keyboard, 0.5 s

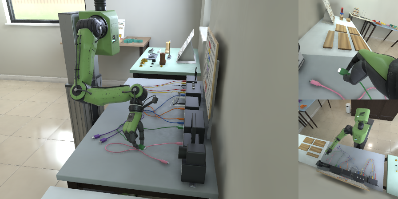R -44 578 830, 26 96 -12, -57 5 -82, 6, tips 16 33 124, 16 62 125, 6 45 63, -10 44 55. Base. Camera 663, 0 41 91, 100 0 0

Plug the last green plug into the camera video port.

> d70 f10 s60 k3 q18 l2 x6 thumb 1 7 -3 index 1 -7 -3
